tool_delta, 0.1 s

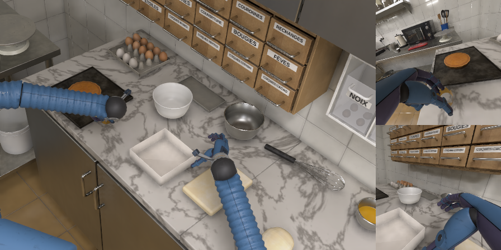R 167 1286 1184, -43 75 50, 51 -26 82, 116, tips 15 -27 139, 23 111 142, 6 111 142, -11 112 137. L -222 1348 1393, 15 90 40, 93 0 -36, 40, tips 14 -15 145, 24 -71 142, 6 -69 142, -9 -36 58. Camera 1430, 6 70 72, 100 -9 0

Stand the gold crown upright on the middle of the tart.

R500500500500500500500t501500500i500500500m500500500r500500500 L510486503501500498485t501491501i500506499m500505499r500500500
